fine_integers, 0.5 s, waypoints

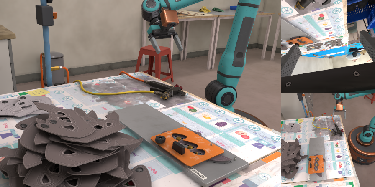R 464 -128 189, 32 67 -67, -90 43 0, 110. Base. Camera 1594 471 464, -78 -51 -36, -56 83 4
46407,-12766,18936,-12693,20092,5684,11000,0,0,0

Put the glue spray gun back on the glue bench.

done
